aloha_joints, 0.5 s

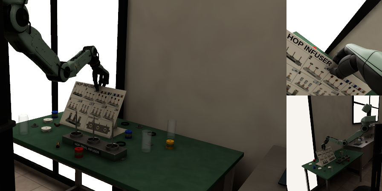R joints 2 47 61 -9 -76 15, 852 -33 252, -5 2 -100, 95 -30 -5, 4, tips 19 45 149, 31 67 150, 8 69 150, -13 48 80. Torso joints 766. Base. Camera -914 -798 660, 94 25 -23, 27 -96 5
[0.029, 0.828, 1.068, -0.154, -1.322, 0.268, 0.04, 0.019, 0.045, 0.149, 0.031, 0.067, 0.150, 0.008, 0.069, 0.150, -0.013, 0.048, 0.080, 0.766, 0.000, 0.000, 0.000]

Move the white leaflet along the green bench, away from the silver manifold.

[0.023, 0.795, 1.156, -0.154, -1.375, 0.265, 0.00, 0.022, 0.063, 0.143, 0.029, 0.059, 0.147, 0.007, 0.060, 0.146, -0.013, 0.048, 0.076, 0.766, 0.000, 0.000, 0.000]
